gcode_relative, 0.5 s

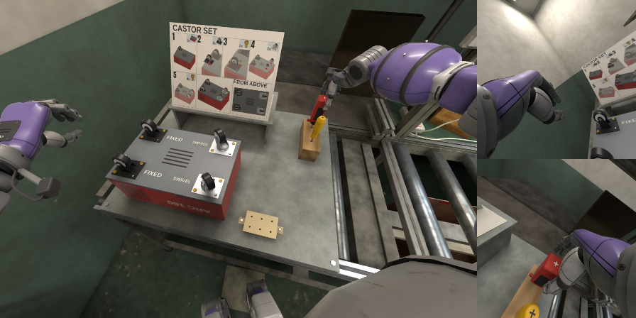R 565 -510 215, 7 5 -100, 88 -47 4, 75, tips 15 1 125, 24 92 126, 6 91 125, -10 40 66. L 475 242 360, 70 -12 -71, -70 12 -71, 17, tips 15 -31 124, 21 -63 125, 4 -63 126, -13 -64 121. Base. Head -17 53. Camera 87 -21 636, 57 -17 -80, -28 -96 0

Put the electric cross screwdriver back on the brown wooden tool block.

T1 G91 G1 X-45.3 Y25.6 Z60.4 A-7.2 B-9.9 C0.1 S75.4
T2 G91 G1 X0.0 Y0.0 Z0.0 A0.0 B0.0 C0.0 S17.8
